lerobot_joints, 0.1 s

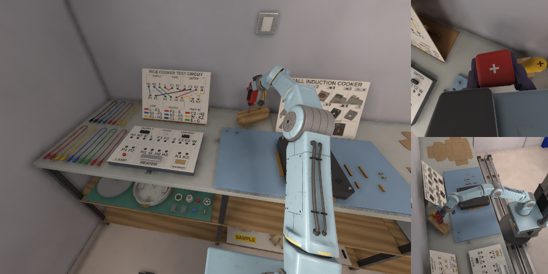R joints 4 52 13 44 15 48 -62, 856 93 225, 66 46 -59, 58 -82 0, 41. Torso joints 404. Base. Camera 23 198 599, 74 12 -67, 16 -99 0
{"j1.pos": 4.4, "j2.pos": 52.3, "j3.pos": 13.3, "j4.pos": 44.3, "j5.pos": 14.7, "j6.pos": 48.1, "j7.pos": -61.9, "grip.pos": 58, "t1.pos": 404.0, "forward.pos": 0.0, "left.pos": 0.0, "turn_left.pos": 0.0}

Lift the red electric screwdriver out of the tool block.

{"j1.pos": 3.3, "j2.pos": 52.4, "j3.pos": 11.4, "j4.pos": 38.4, "j5.pos": 12.0, "j6.pos": 54.2, "j7.pos": -60.4, "grip.pos": 44, "t1.pos": 404.2, "forward.pos": 0.0, "left.pos": -0.2, "turn_left.pos": 0.0}
